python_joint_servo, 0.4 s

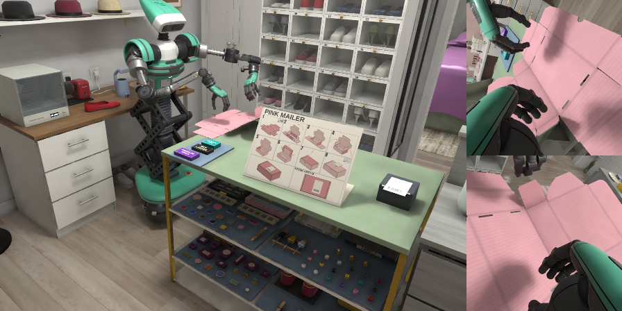R joints 54 25 -42 98 41 -85 13, 554 -67 943, -3 -7 -100, 86 51 -6, 40, tips 15 20 124, 21 74 125, 4 75 125, -12 75 121, -27 77 109. L joints 81 46 -71 80 95 -63 -73, 618 181 970, 43 11 -89, 4 99 14, 74, tips 15 4 124, 21 -86 125, 4 -84 125, -12 -82 121, -27 -75 109. Torso joints 262. Base. Camera 1798 -1555 1594, -55 71 -44, 79 62 3
right.servo_j([0.939, 0.433, -0.727, 1.714, 0.718, -1.482, 0.234])
right.gripper.move(0.040)
right.move_thumb(0.015, 0.020, 0.124)
right.move_index(0.021, 0.074, 0.125)
right.move_middle(0.004, 0.075, 0.125)
right.move_ring(-0.012, 0.075, 0.121)
right.move_little(-0.027, 0.077, 0.109)
left.servo_j([1.420, 0.798, -1.235, 1.404, 1.656, -1.106, -1.272])
left.gripper.move(0.074)
left.move_thumb(0.015, 0.004, 0.124)
left.move_index(0.021, -0.086, 0.125)
left.move_middle(0.004, -0.084, 0.125)
left.move_ring(-0.012, -0.082, 0.121)
left.move_little(-0.027, -0.075, 0.109)
torso.move(0.262)
base.move(0.000, 0.000, 0.000)

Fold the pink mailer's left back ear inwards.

right.servo_j([1.008, 0.338, -0.731, 1.532, 0.646, -1.513, 0.362])
right.move_thumb(0.015, 0.019, 0.124)
right.move_index(0.021, 0.075, 0.125)
right.move_little(-0.027, 0.077, 0.110)
left.servo_j([1.441, 0.671, -1.246, 1.298, 1.552, -1.031, -1.327])
left.gripper.move(0.042)
left.move_thumb(0.015, -0.014, 0.124)
left.move_index(0.021, -0.069, 0.126)
left.move_middle(0.004, -0.071, 0.125)
left.move_ring(-0.012, -0.070, 0.121)
left.move_little(-0.027, -0.071, 0.109)
